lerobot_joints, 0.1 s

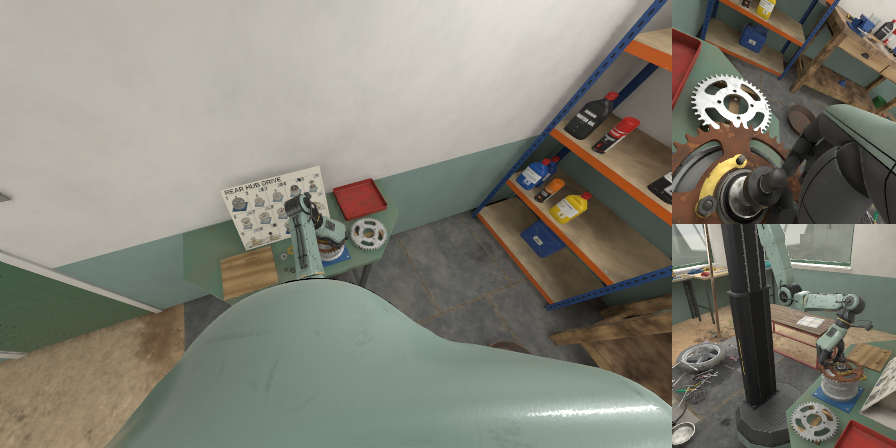R joints 1 15 86 -32 -109 101, 545 -111 144, 3 8 -100, -35 -93 -8, 4, tips 22 39 129, 24 73 131, 8 52 89, -13 49 79. Torso joints 826. Base. Head -14 58. Camera 96 -17 993, 52 -13 -84, -24 -97 0
{"j1.pos": 0.8, "j2.pos": 14.8, "j3.pos": 85.6, "j4.pos": -32.2, "j5.pos": -109.2, "j6.pos": 101.1, "grip.pos": 4, "thumb_x.pos": 22.1, "thumb_y.pos": 39.2, "thumb_z.pos": 128.5, "index_x.pos": 24.3, "index_y.pos": 73.3, "index_z.pos": 131.2, "middle_x.pos": 8.3, "middle_y.pos": 51.9, "middle_z.pos": 88.9, "ring_x.pos": -13.3, "ring_y.pos": 48.5, "ring_z.pos": 79.3, "t1.pos": 826.4, "forward.pos": 0.0, "left.pos": 0.0, "turn_left.pos": 0.0, "pan.pos": -13.9, "tilt.pos": 57.7}

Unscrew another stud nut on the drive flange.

{"j1.pos": 0.8, "j2.pos": 14.8, "j3.pos": 85.7, "j4.pos": -32.2, "j5.pos": -109.0, "j6.pos": 100.8, "grip.pos": 1, "thumb_x.pos": 22.1, "thumb_y.pos": 42.7, "thumb_z.pos": 128.5, "index_x.pos": 24.3, "index_y.pos": 68.8, "index_z.pos": 130.2, "middle_x.pos": 8.3, "middle_y.pos": 52.5, "middle_z.pos": 89.4, "ring_x.pos": -13.3, "ring_y.pos": 48.7, "ring_z.pos": 79.1, "t1.pos": 826.4, "forward.pos": 0.0, "left.pos": 0.0, "turn_left.pos": 0.0, "pan.pos": -13.9, "tilt.pos": 57.7}
